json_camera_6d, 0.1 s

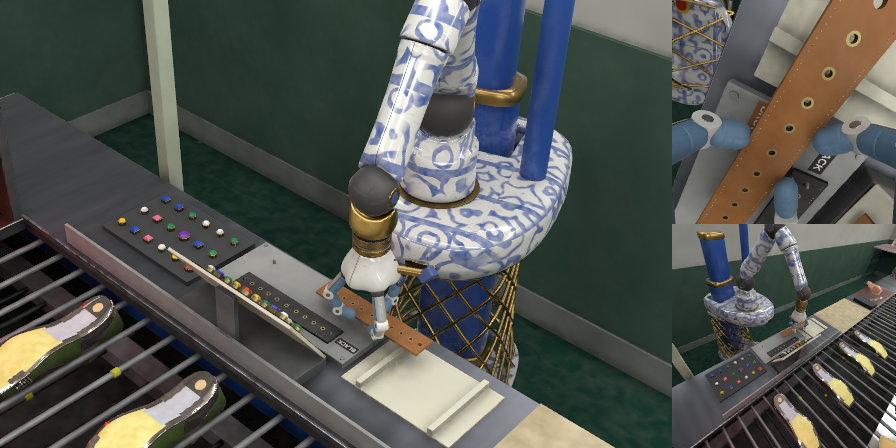R 52 156 1590, -1 81 58, -70 40 -58, 46, tips 0 -34 134, 25 16 132, -24 16 132. Base. Camera 1068, 2 -82 -57
{"arm": {"position": [0.052, 0.156, 1.590], "rotation": [0.709, 0.417, -0.569, -0.705, 0.404, -0.583], "gripper": 0.046, "thumb": [0.000, -0.034, 0.134], "index": [0.025, 0.016, 0.132], "middle": [-0.024, 0.016, 0.132]}, "base": [0.000, 0.000, 0.000]}

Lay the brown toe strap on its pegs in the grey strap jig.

{"arm": {"position": [0.016, 0.142, 1.610], "rotation": [0.714, 0.415, -0.564, -0.700, 0.404, -0.589], "gripper": 0.031, "thumb": [0.000, -0.029, 0.132], "index": [0.023, 0.014, 0.131], "middle": [-0.023, 0.013, 0.132]}, "base": [0.000, 0.000, 0.000]}
